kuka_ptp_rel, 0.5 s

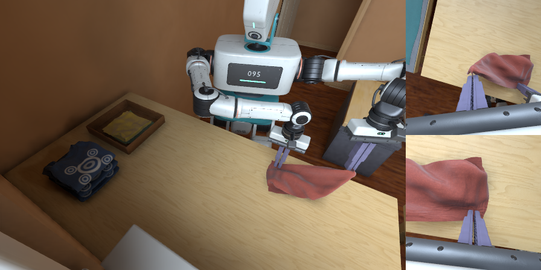R joints 92 -12 -91 81 -89 89 -67, 352 144 13, 1 -1 -100, -33 -94 0, 5. L joints 127 65 -110 109 -76 94 -134, 430 331 148, 10 1 -99, 7 -100 0, 2. Torso joints 207. Base. Camera 906 -66 690, -69 -12 -71, -17 98 0

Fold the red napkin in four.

R: PTP_REL {A1 0.08, A2 -0.09, A3 0.09, A4 -0.28, A5 0.10, A6 0.10, A7 -0.18}
R: GRIP(0.1)
L: PTP_REL {A1 -0.17, A2 0.12, A3 -0.06, A4 0.21, A5 -0.17, A6 -0.20, A7 0.08}
L: GRIP(4.5)
